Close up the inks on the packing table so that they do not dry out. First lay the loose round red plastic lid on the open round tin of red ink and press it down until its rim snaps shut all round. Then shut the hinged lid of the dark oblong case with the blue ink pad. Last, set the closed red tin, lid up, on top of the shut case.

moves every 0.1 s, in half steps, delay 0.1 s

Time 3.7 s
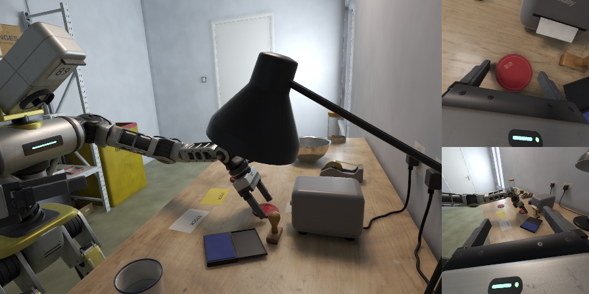C516 R430544364572507569569483430110e355600346 L530607437551584481465501406101e447570492

hold
L500500500498500500475
hold
hold
hold
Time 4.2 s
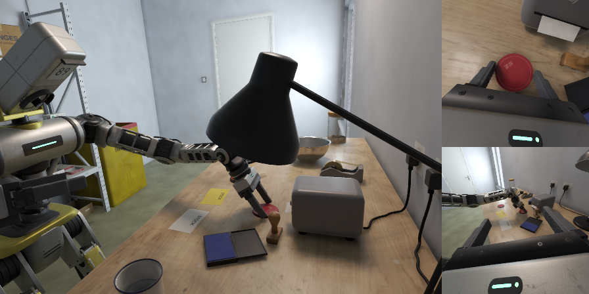C516 R430544364572507569569483430110e355600346 L530608437551584481465500406081e447570493

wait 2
L497482510502498500500
L491468525502494500500
L480468554500490500500
L471480582498486502500
L464490594500482502500e477522585
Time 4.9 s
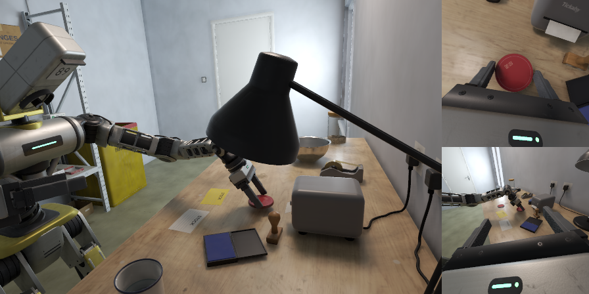C516 R430544364572507569569483430110e355600346 L527602445552584484470500405081e446570499

L462494597500482502500
L462498599500482500500
L463500601500480500500
L461504601500480502500
L461504601500482502500
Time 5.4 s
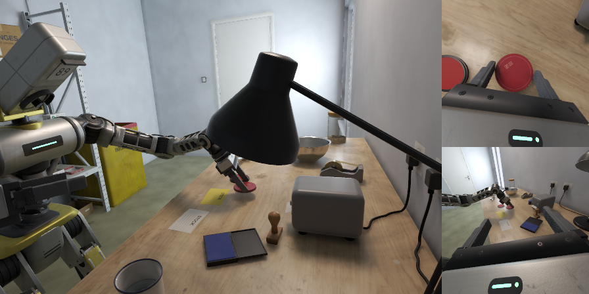C516 R430544364572507569569483430110e356600346 L517601472554584493487500401081e439574522

L463502601500482500500
L462500597500482500500
L465500588502484502500
L472502575502486502500
L480502554500488500500
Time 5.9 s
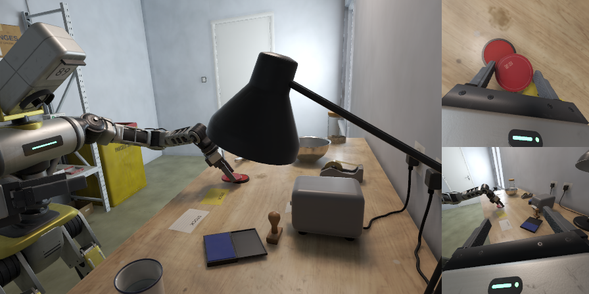C516 R430544364572507569569483430110e356600346 L507601497554584502503500400081e426570543

L486502536500492500500
L492500519
hold
hold
hold
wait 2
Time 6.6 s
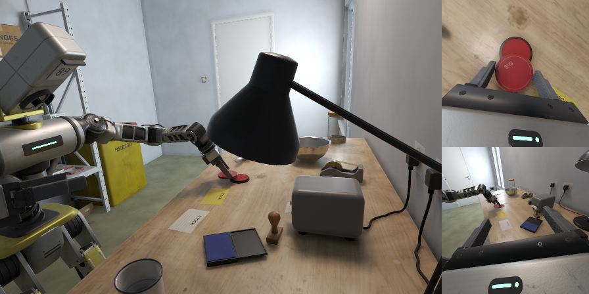C516 R430544364572507569569483430110e356600346 L504601504554584504508500400081e422566549

hold
L520504502
L539506504
L545508505
L543506505
L533506505
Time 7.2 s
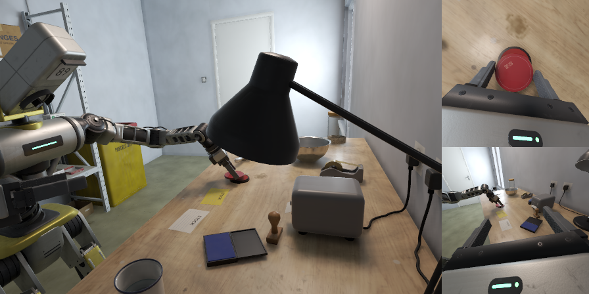C516 R430544364572507569569483430110e356600346 L512603505553584504508500400081e425568546

L523504504
L512506503
L504506502
L500508500
L500506500
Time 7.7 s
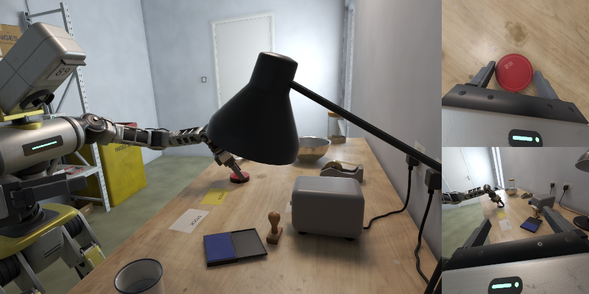C516 R430544364572507569569483430110e356600346 L516604506554584504508500400081e427570542

L500504500
hold
hold
L500500500500500500510
hold
hold
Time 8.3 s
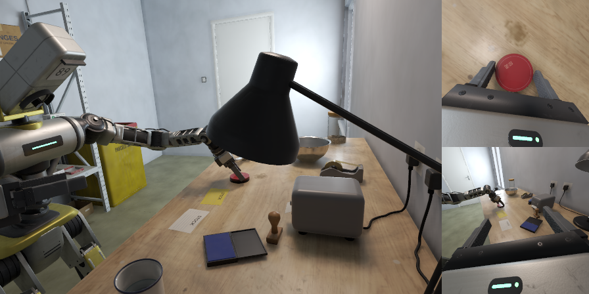C516 R430544364572507569569483430110e356600346 L516605506554584504508500400082e427570542

hold
L500498500
L500488500
L502478500
L502484500
hold
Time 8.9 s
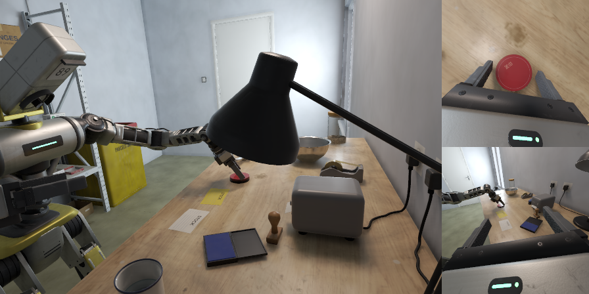C516 R430544364572507569569483430110e356600346 L516603506554584504508500400091e428569542

L500500500
L500500500500500500460
L500500500500500500460
L500500500500500500460
L500500500500500500488
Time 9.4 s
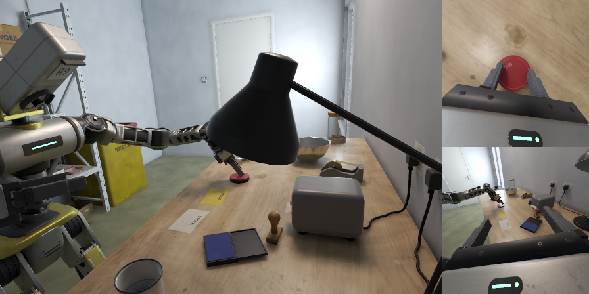C516 R430544364572507569569483430110e356600346 L517602506554584504508500400049e428569542

hold
hold
L500504500
L500510500
L500516500
L498516502
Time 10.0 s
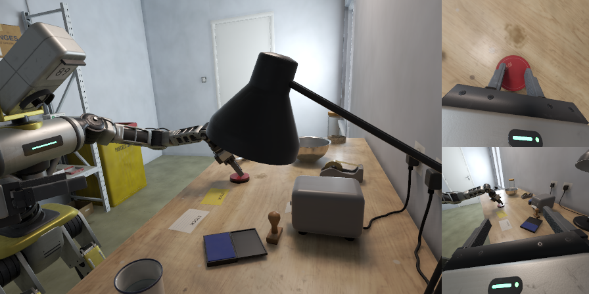C516 R430544364572507569569483430110e356600346 L517603506554584504508500400040e428569542

L498516502
L498524502
L496530502
L496536502
L494542505
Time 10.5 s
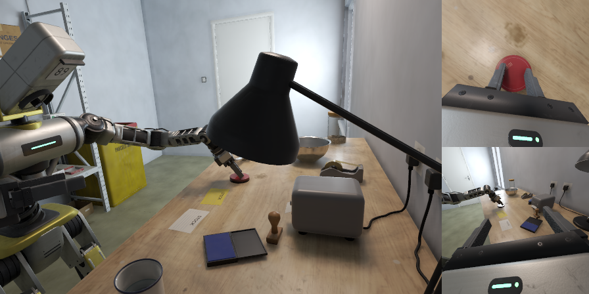C516 R430544364572507569569483430110e355600346 L516604506556583504508500400040e427570543

L494550505
L494554505
hold
hold
L498532502
